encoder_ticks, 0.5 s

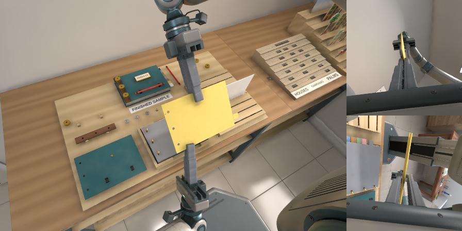R joints 101 2 -112 78 -32 90 -26, 450 74 275, -70 0 -71, -71 0 70, 16. L joints 18 42 -98 111 -123 -91 15, 356 138 180, 68 -26 68, -71 0 71, 2. Torso joints 791. Base. Camera 201 310 695, 45 -30 -84, -47 -88 6
3196,2071,779,2933,1680,3067,1757,16,2256,2528,935,3307,648,1008,2224,2,791,0,0,2048

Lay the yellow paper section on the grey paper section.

3202,2067,783,2911,1681,3086,1752,18,2243,2522,931,3294,643,997,2228,0,791,0,0,2048
